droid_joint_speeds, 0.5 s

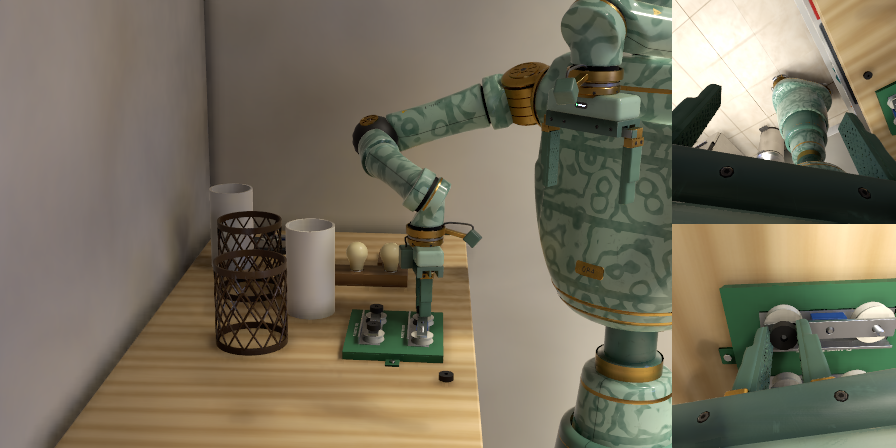R joints 70 48 -88 119 -144 101 75, 371 -189 947, 0 0 -100, 56 83 0, 23. L joints 126 36 -107 75 157 -123 80, 517 253 1279, 0 0 -100, 0 -100 0, 110. Torso joints 413. Base. Camera 1572 1026 1593, -61 -74 -28, -77 63 0

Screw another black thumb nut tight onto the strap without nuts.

[-0.22, -0.03, 0.27, -0.01, -0.18, 0.23, 1.46, 0.84, 0.00, 0.00, 0.00, 0.00, 0.00, 0.00, 0.00, 0.00, -0.001, 0.000, 0.000, 0.000]
